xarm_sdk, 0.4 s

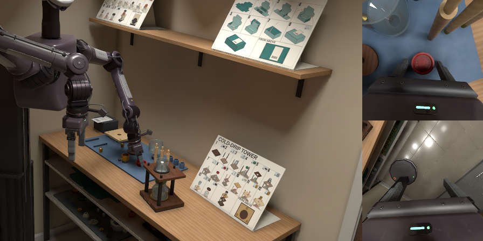R 269 -396 416, 0 0 -100, 0 -100 0, 110. L 413 367 33, 29 10 -95, 33 -94 0, 76. Base. Camera 601 -1652 997, 0 94 -33, 99 3 10
right.set_servo_cartesian([269.4, -395.6, 415.8, -179.9, 0.2, 0.0])
right.set_gripper_position(850)
left.set_servo_cartesian([413.1, 367.1, 33.1, -179.8, -18.1, 19.1])
left.set_gripper_position(584)
base.move(0.0, 0.0, 0.0)

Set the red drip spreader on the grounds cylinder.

right.set_servo_cartesian([268.8, -395.5, 416.0, -179.9, 0.1, 0.0])
left.set_servo_cartesian([412.6, 366.7, 34.1, -179.9, -18.1, 19.1])
left.set_gripper_position(275)
